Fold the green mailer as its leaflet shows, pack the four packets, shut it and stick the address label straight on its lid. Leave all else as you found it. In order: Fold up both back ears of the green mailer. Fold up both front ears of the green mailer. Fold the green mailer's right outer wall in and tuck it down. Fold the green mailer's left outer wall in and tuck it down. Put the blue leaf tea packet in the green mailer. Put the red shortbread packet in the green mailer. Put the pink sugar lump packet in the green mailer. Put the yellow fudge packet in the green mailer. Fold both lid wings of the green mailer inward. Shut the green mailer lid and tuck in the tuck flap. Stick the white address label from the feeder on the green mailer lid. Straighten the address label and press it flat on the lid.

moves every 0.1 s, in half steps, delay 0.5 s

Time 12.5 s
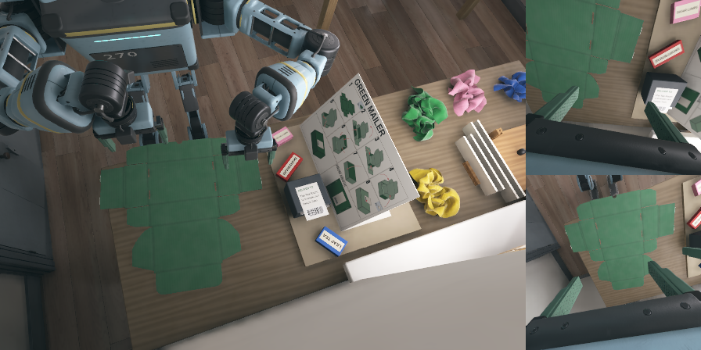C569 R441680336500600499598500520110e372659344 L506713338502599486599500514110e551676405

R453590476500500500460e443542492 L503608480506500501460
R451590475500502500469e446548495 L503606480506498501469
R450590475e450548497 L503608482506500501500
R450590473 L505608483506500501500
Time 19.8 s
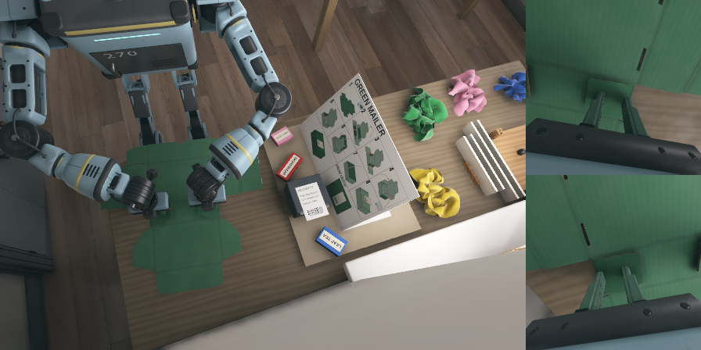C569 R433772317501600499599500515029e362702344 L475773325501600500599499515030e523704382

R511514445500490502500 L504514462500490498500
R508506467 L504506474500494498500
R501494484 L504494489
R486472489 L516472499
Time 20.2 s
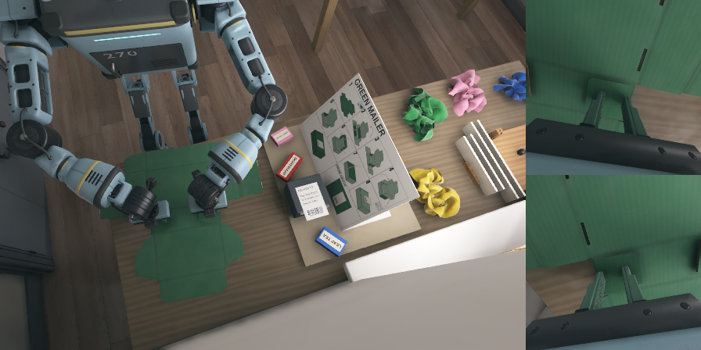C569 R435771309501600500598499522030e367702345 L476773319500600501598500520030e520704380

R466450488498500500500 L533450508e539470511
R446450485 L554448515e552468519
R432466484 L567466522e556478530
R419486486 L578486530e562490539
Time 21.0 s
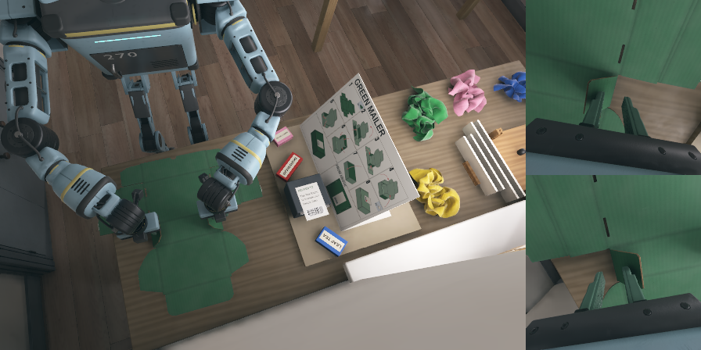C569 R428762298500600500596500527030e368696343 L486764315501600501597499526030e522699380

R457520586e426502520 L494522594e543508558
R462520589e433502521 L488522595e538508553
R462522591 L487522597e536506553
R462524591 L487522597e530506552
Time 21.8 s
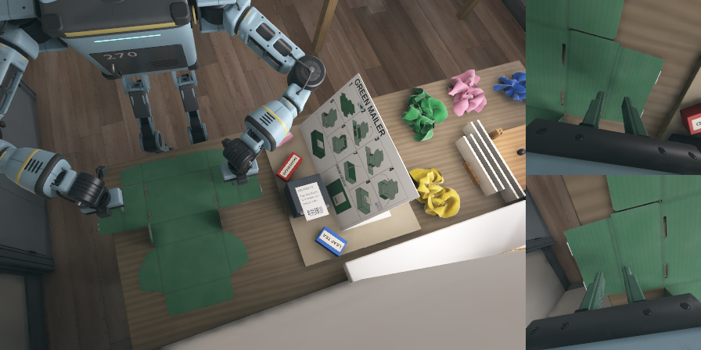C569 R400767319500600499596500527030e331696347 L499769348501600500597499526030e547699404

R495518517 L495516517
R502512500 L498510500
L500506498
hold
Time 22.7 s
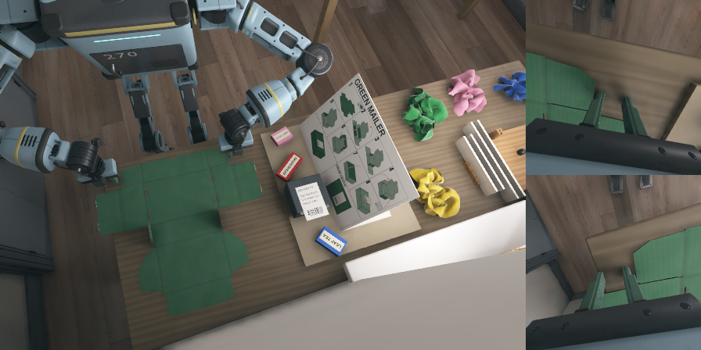C569 R389774343500600500596500527030e315700355 L495775374501600501597499526030e554701419

R510490504
R510476504500500498500
R516458503
R526446504
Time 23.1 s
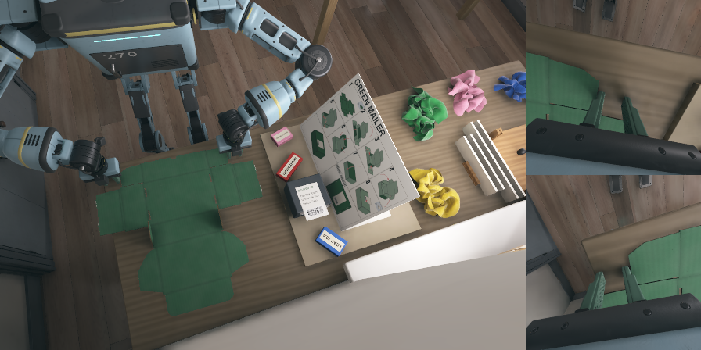C569 R391774345499600499597501526030e317700354 L494775373500600501597499525030e554702418

R539444507
R551452511
R562470515e551492474
R570492516e563500474
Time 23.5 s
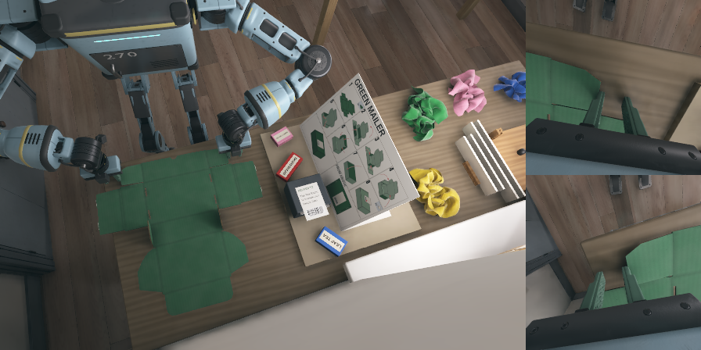C569 R392771345499600499597501526030e318700354 L494775373501600501597499525030e554702417

R568506516
R564518515
R558532514
R555544513
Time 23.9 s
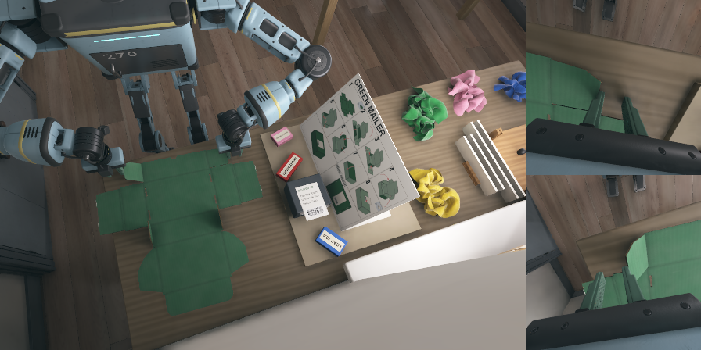C569 R400759347499600499597501526030e322696350 L494775373501600501597499525030e554702417

R541556511
R525558506
R510538502 L495502495
R502516500 L491500494
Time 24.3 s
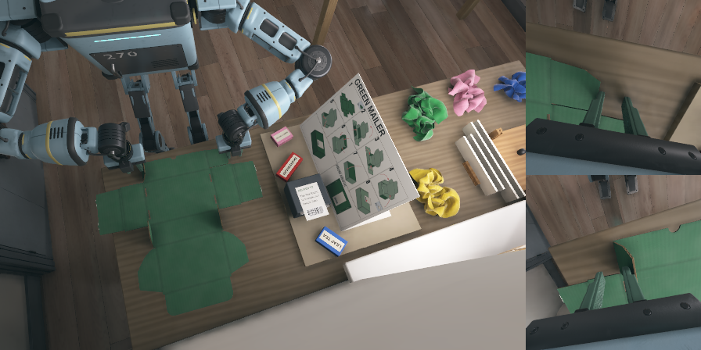C569 R415761351500600500596501526030e336698346 L494775373501600501597499525030e554702417

L489490494
L489476494
L483458493
L473446491
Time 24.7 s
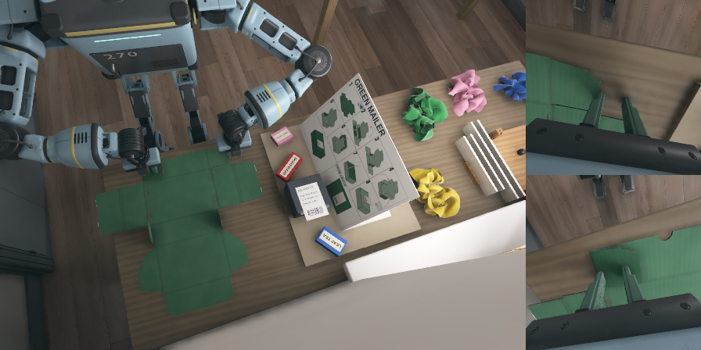C569 R422772353500600499597500526030e346706346 L494775373501600501597499525030e554702417

L460446487
L448454485
L436472481
L428492480e460510438
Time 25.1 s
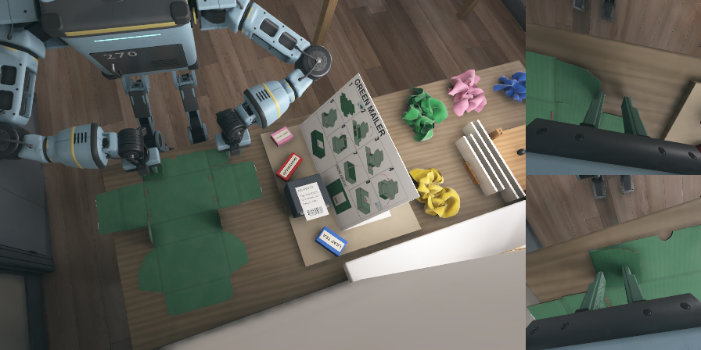C569 R422772353500600500597500526029e346706346 L493772373502600501597498526029e553701416

Re506500499 L433508478
L440518482
L442532484
L446544485
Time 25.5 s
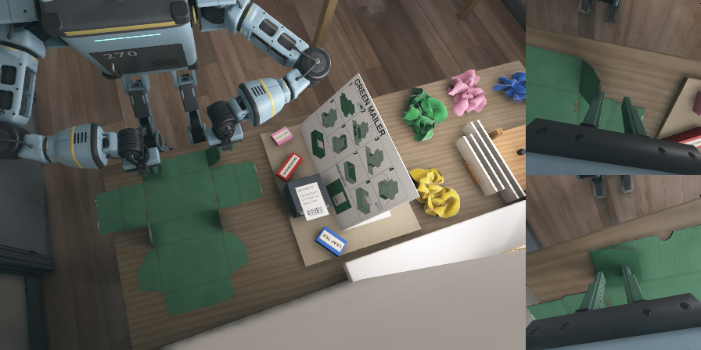C569 R422772353500600499597500526029e346706346 L485760371501600501597499526030e551699411

L462556487
L477558492
L489538496
R502512500 L498514498
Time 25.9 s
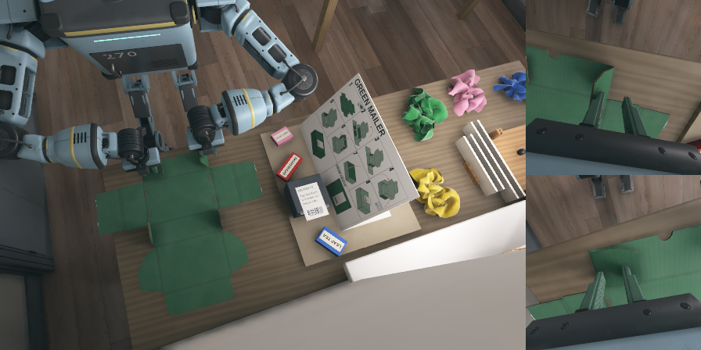C569 R422772353501600500597500526030e346705346 L471763367501600501597499525030e542702399

R502502500 L498504498
R498490500 L502490498
R485468495 L516468503
R467448490 L533450508
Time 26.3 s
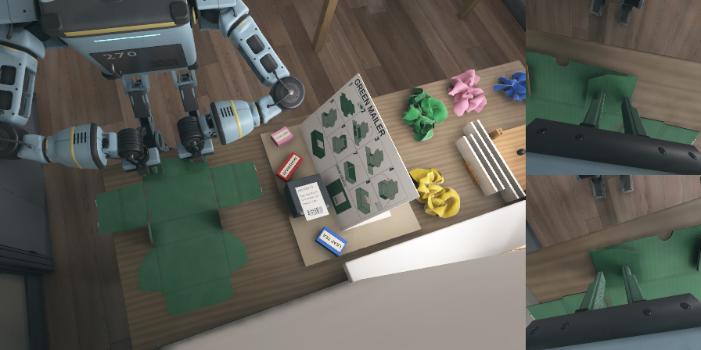C569 R422772353500600499597500526030e346705346 L463773365501600501597499525029e534710394

R447450487 L552450515e546460528
R434464485 L568462518
R424474479e424470515 L576474519
R426482481e428474520 L572482518
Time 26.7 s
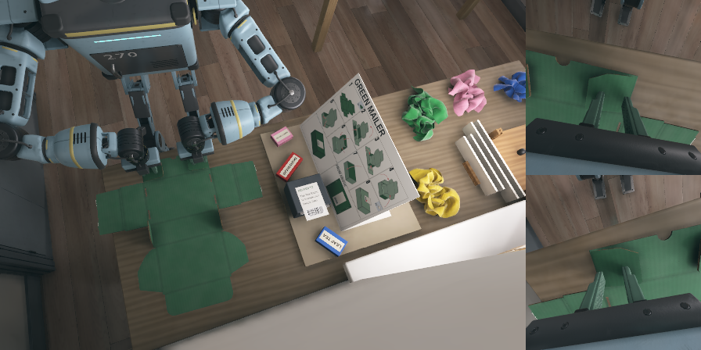C569 R422770353500600500596500526030e346705346 L464771365500600501597499525030e534710394

R455492488e457486513 L545492512
R484500497
hold
hold
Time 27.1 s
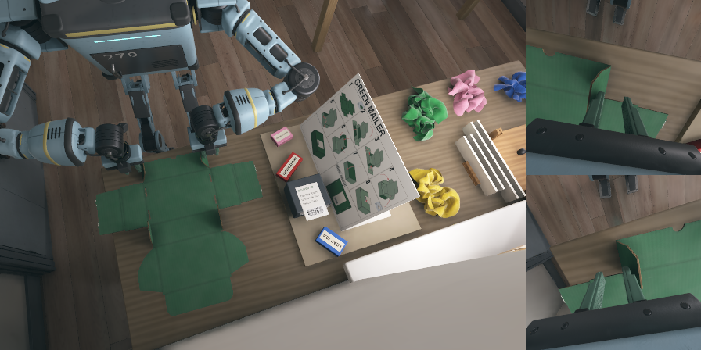C569 R409760350500600499597500526030e334699346 L476762368500600500597499525030e543702400

hold
R500500500
L500500502
L499500504
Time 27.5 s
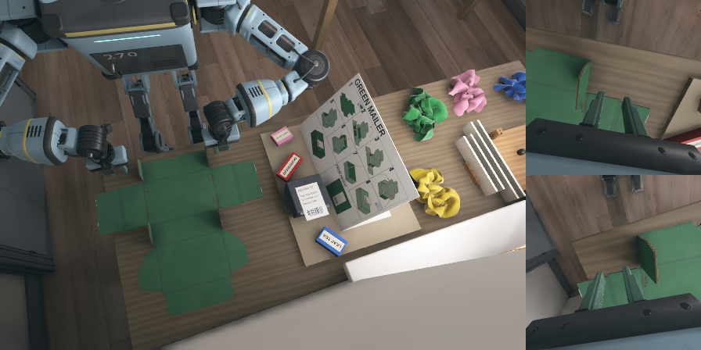C569 R401759348500600499597500526030e324695349 L484760370500600501597500525030e550699409

hold
hold
hold
R498504512500500500470 L487468480498500500500
R496506524 L475440457498500500540
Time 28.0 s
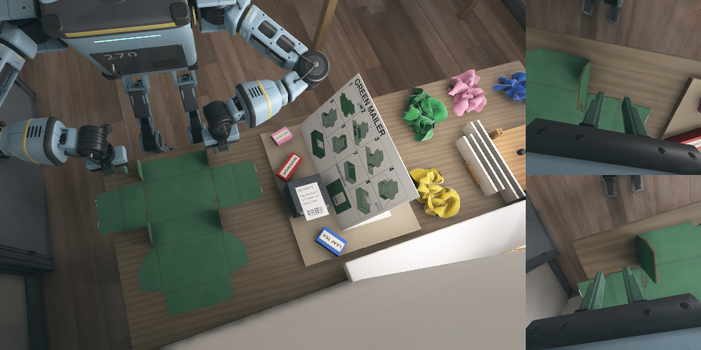C569 R401759348500600500597500526030e324695349 L484760370501600501597499525030e550699408

R495506528 L461440443496500499540
R495506528 L452458435496500499540
R495506528 L445478432496500499540
R495506530 L439494431496500499540e438496435
R495504528 L437502432496500499529
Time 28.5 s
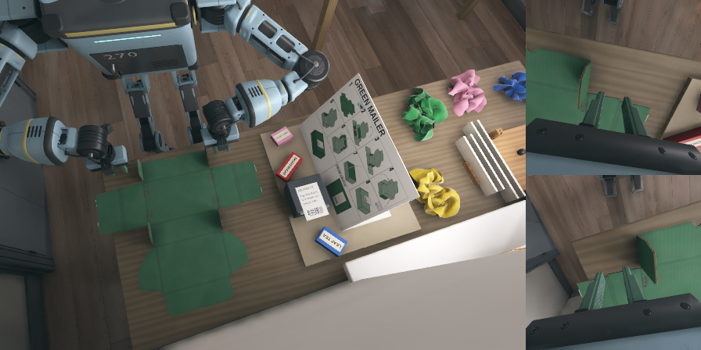C569 R401759349500600499597500526025e324696349 L483757369501600500597499525030e550698407

R497504528 L437506432496502499500
R503506529 L440516435496502499500
R508508526 L446530438496500499500
R514508523 L461556455494500499500
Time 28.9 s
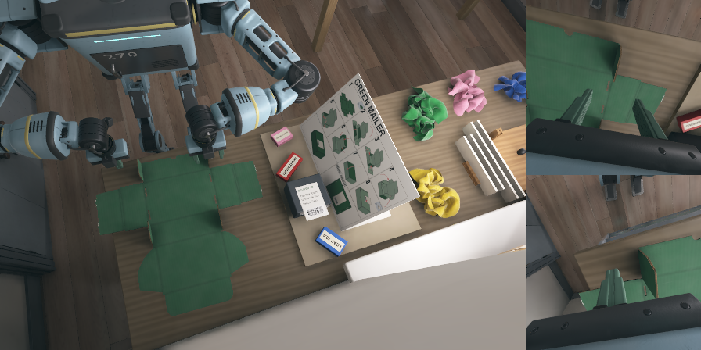C569 R400760355500600499596500526000e323697350 L473748355501600497597499525075e540696393

R519508520 L476578474494500499500e469532493
R524508512 L492592488494500499500e483538503
R527508507 L501588496e490540510
R528508503 L502564500e494530509
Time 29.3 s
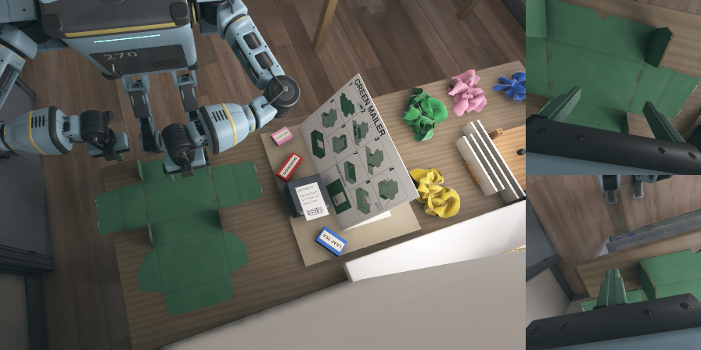C569 R400761361500600499597500526000e323699350 L459749340502600495597499525104e525696381

R528506501 L500534500
R528506501 L500522502
R527506499 L500518500
R517504493 L502518500
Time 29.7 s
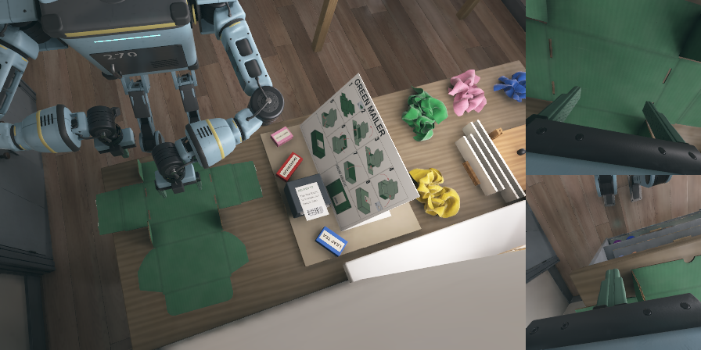C569 R404763365500600500597500526000e328701349 L453765333503600492597499525104e517703378

R509500483 L502524500
R506484477e501482492 L502526500
R507470473
R508462463
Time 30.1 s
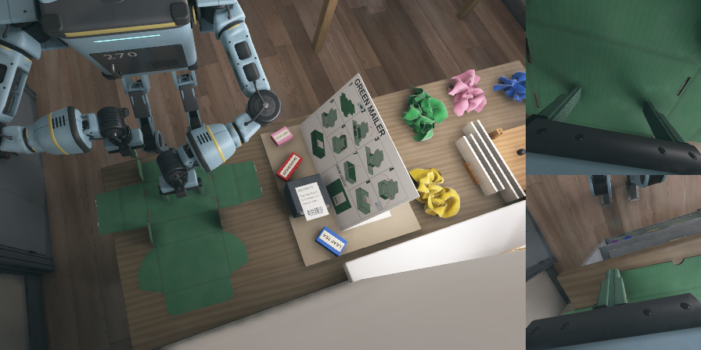C569 R410764366500600500597500526000e335703348 L453774333503600491597499525104e516707379

R510462451500502500500
R515466438 L502526500500500500500
R518474428 L502526502
R518492420
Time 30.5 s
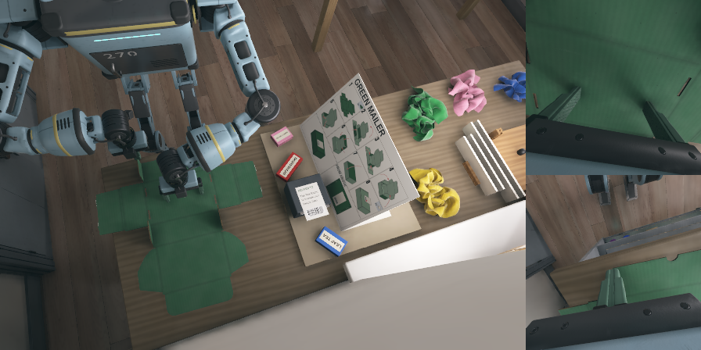C569 R413763363500600500597500526000e337702347 L453775333503600491597499525104e515708379

R518508418
R515524427e517498497
R512534439
R508540453
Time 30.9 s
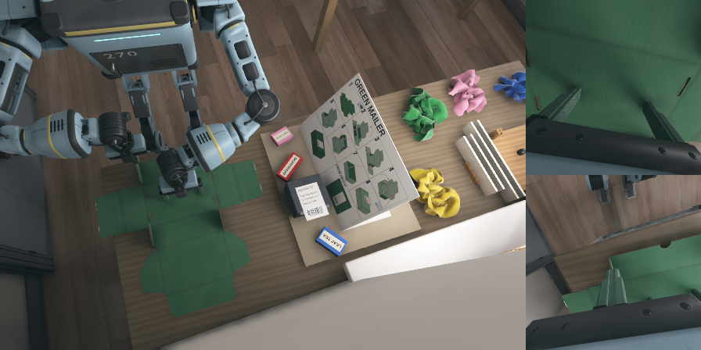C569 R415755355500600501597500526000e338697345 L453774333503599490597499525104e515708379

R506542465
R501536484
R497524495
R495488483
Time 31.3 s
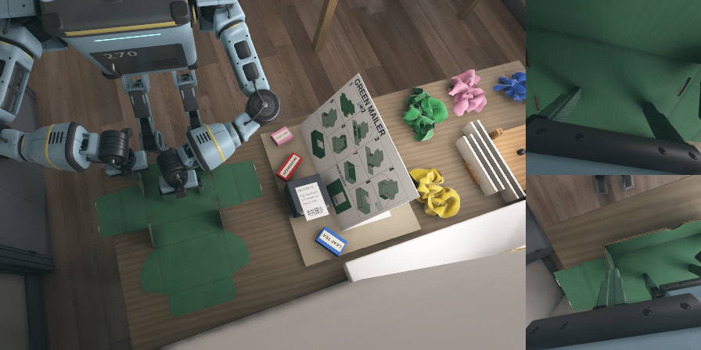C569 R419753340500600500597500525000e342694344 L453775333503599490597499525104e515708379

R491456458
R485462424498500498500
R476496405496500497500
R481520397494500499500e513496496
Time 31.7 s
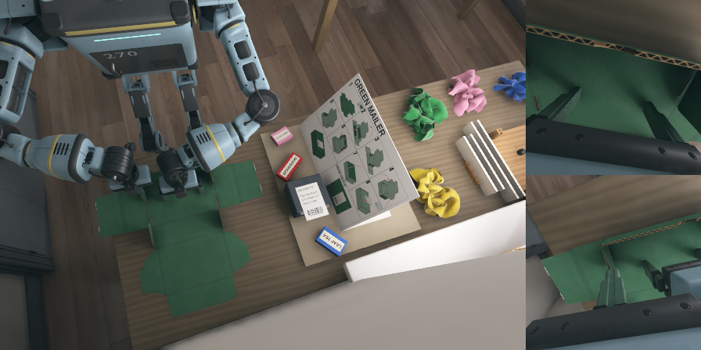C569 R422756331500600499597500525000e345695343 L453775333503599490597499525104e515708379

R498526396494500499500e536498494
R510530396494500499500
R518532398494500499500
R521530414494500499500
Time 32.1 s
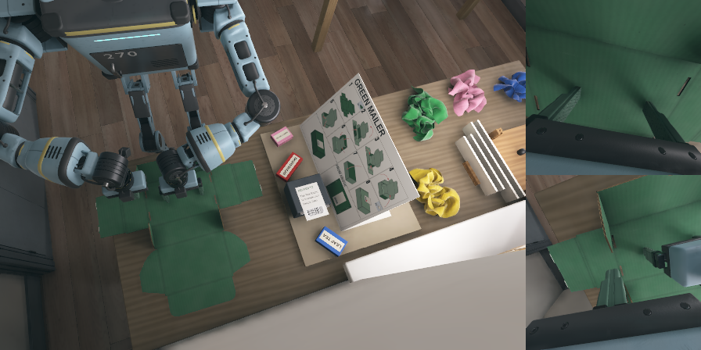C569 R420750322500600499597500526000e345692343 L453775333503599490597499525104e515708379

R522528429494498499500
R528526442494498499500
R555526475494500499500
R576526507494500499500
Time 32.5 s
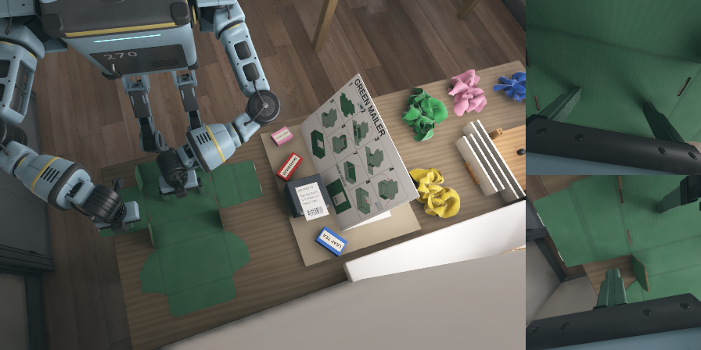C569 R418755300501600496597500525000e352693342 L453775333503599490597499525104e515708379

R557518512
R520508503
R502502498
hold
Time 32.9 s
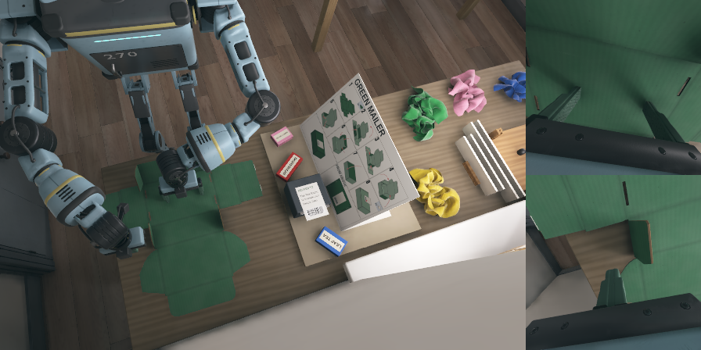C569 R423761284502600492597500526000e370695343 L453775333503599490597499525104e515708379

hold
hold
R501504496
hold
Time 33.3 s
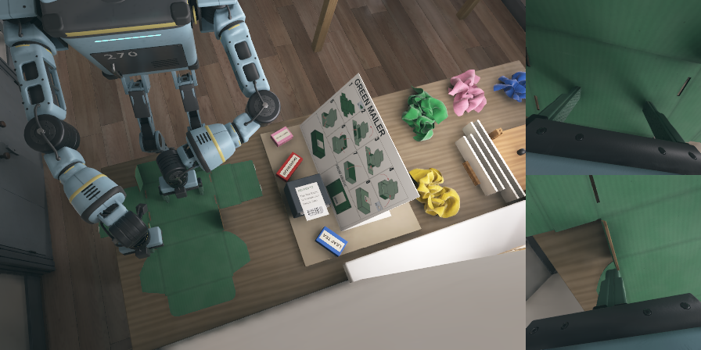C569 R434764285503599490597500526000e380697346 L453775333503599490597499525104e515708379

hold
hold
R506500501500498500500
R509494506500496500500
R506482511498496500500
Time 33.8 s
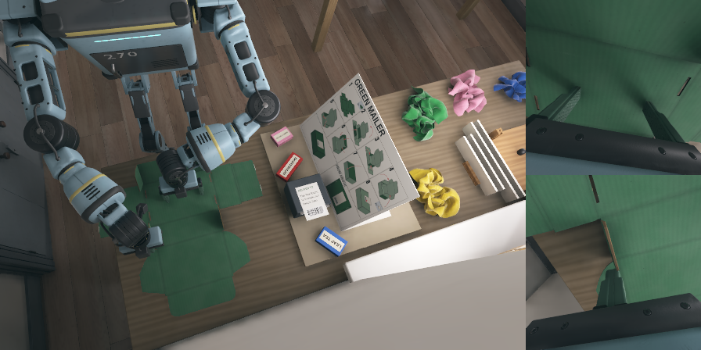C569 R434764285503599490597500526000e380697346 L453775333503599490597499525104e515708379

R497472518494498499500e448482483
R491466529494500499500e432478482
R489466541494500497500e429482486
R485476554494500497500e427490489
